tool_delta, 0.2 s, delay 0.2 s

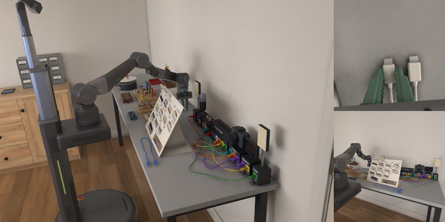R 79 805 2064, 3 98 -18, -99 0 -14, 16. Base. Camera 1619, -3 37 93, 100 7 0

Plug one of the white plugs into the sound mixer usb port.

R527519458500501500484 B500500500
